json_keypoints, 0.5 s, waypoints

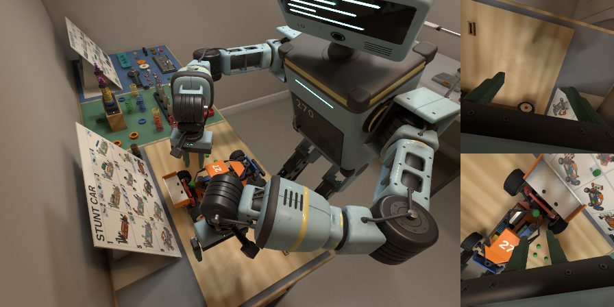R 560 -25 180, 1 0 -100, 83 -55 1, 32. L 595 229 157, 0 0 -100, 100 0 0, 110. Base. Camera 708 437 742, -35 -59 -73, -88 47 4
{"right": {"points": [558.6, -24.7, 299.6, 538.1, -10.2, 179.4, 581.2, -38.9, 179.8]}, "left": {"points": [595.5, 229.3, 276.9, 660.3, 229.1, 156.8, 530.4, 228.9, 157.0]}, "base": [0.0, 0.0, 0.000]}

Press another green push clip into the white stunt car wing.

{"right": {"points": [490.3, -96.9, 221.8, 471.5, -79.2, 101.7, 509.0, -115.0, 101.8]}, "left": {"points": [595.5, 228.8, 276.9, 660.3, 228.8, 156.8, 530.4, 228.5, 157.0]}, "base": [-0.6, -0.3, 0.000]}
